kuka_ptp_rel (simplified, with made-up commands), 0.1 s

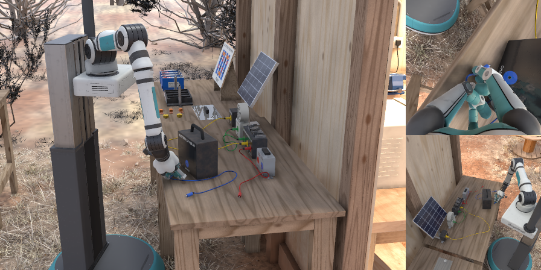R joints 48 68 94 37 49 -90, 420 -232 11, 9 58 -81, 98 10 18, 32, tips 0 32 90, 12 -6 150, 5 12 149, -16 22 108, 18 6 106. Torso joints 872. Base. Camera 886 -2178 897, -16 93 -33, 99 17 -1

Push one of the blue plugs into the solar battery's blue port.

PTP_REL {A1 0.01, A2 -0.41, A3 0.31, A4 -0.05, A5 0.08, A6 0.06}
GRIP(17.2)
